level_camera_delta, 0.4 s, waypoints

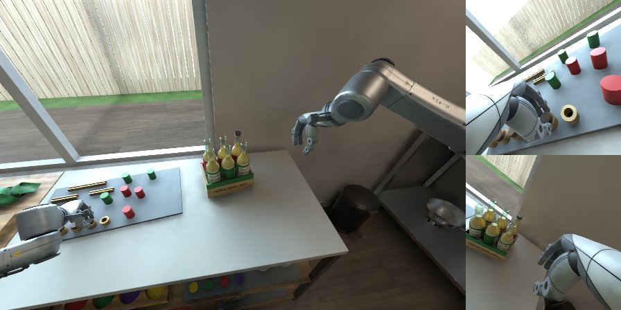R 226 354 462, 0 100 0, -17 0 99, 35, tips 14 25 134, 26 76 136, 7 77 135, -11 44 71. L -560 643 358, -2 100 3, 49 4 -87, 20, tips 16 -32 133, 26 -68 135, 7 -68 135, -11 -43 69. Base. Camera 1486, 0 65 76, 100 0 0

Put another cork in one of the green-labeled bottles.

R500500500500500500501t500500500m500501500r500500500 L500490500500500500485t503471489i498514494m499514494r500500495 B500500500
